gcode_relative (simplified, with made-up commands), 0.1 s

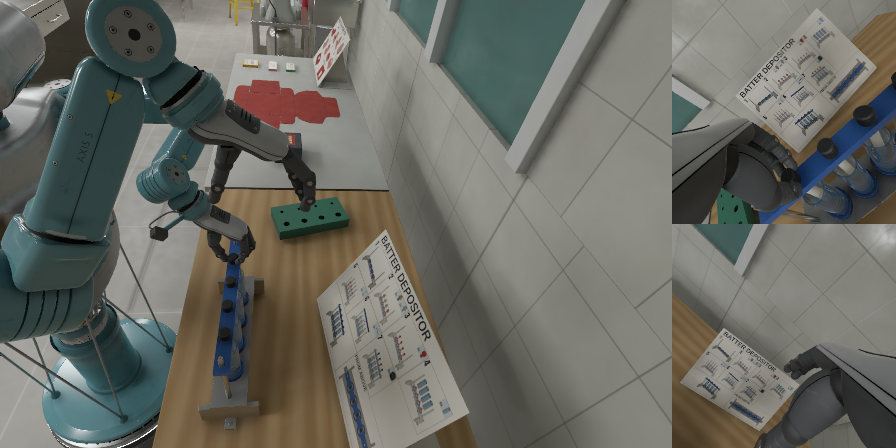R 553 -250 543, 0 0 -100, 100 0 0, 96, tips 15 -12 123, 21 106 124, 4 106 125. L 474 -90 235, 0 0 -100, -100 -2 0, 13, tips 15 -33 124, 24 -60 125, 6 -62 125. Base. Camera 584 -625 856, 14 71 -69, 99 -10 11

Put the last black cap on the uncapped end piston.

T2 G91 G1 X0.0 Y0.0 Z0.0 A0.0 B0.0 C0.0 S0.0
T2 M100 (thumb) -0.5 5.5 1.5
T2 M100 (index) 0.5 -3.0 1.0
T2 M100 (middle) 0.0 -2.5 0.5
